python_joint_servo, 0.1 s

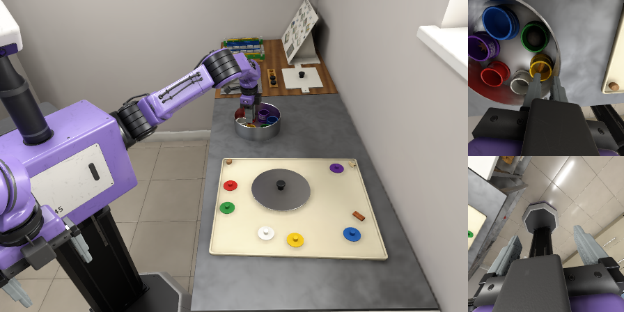R joints 148 39 64 106 97 115 -160, 401 -137 370, 0 0 -100, 0 -100 0, 94. L joints 130 42 -85 90 77 -70 -80, 89 731 100, 0 1 -100, 38 -93 -1, 20. Torso joints 781. Base. Camera 840 -132 857, -54 54 -64, 74 67 -6
right.servo_j([2.589, 0.683, 1.125, 1.852, 1.692, 2.004, -2.791])
right.gripper.move(0.094)
left.servo_j([2.265, 0.726, -1.478, 1.575, 1.336, -1.224, -1.397])
left.gripper.move(0.020)
torso.move(0.781)
base.move(0.000, 0.000, 0.000)

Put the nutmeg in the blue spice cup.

right.servo_j([2.588, 0.681, 1.125, 1.851, 1.693, 2.003, -2.790])
left.servo_j([2.241, 0.621, -1.473, 1.713, 1.370, -1.190, -1.255])
